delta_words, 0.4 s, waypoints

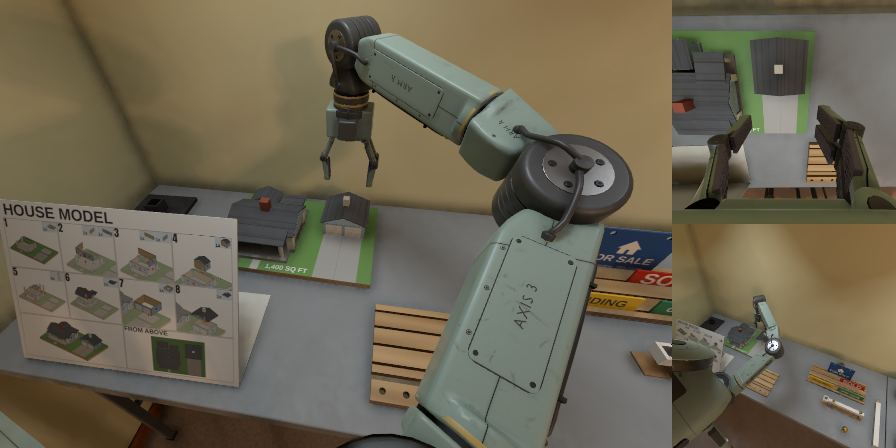R 27 339 538, 0 100 1, 99 0 -17, 80. Base. Camera 1317, 0 67 74, 100 0 0

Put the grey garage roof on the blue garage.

R up 3 near 7 tipnear 1 cw 1 B500500500
